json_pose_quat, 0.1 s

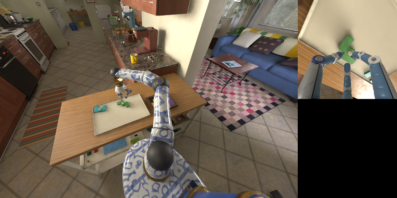R 597 -76 89, -1 0 -100, 6 100 0, 29, tips 0 -23 146, 19 11 147, -20 11 146. Base. Camera 4 103 713, 54 -41 -74, -61 -80 0
{"arm": {"position": [0.597, -0.076, 0.089], "rotation": [0.007, -0.032, -0.999, 0.000], "gripper": 0.029, "thumb": [0.000, -0.023, 0.146], "index": [0.019, 0.011, 0.147], "middle": [-0.020, 0.011, 0.146]}, "base": [0.000, 0.000, 0.000]}

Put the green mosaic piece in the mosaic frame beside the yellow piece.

{"arm": {"position": [0.606, -0.063, 0.079], "rotation": [0.002, -0.005, -1.000, -0.001]}}
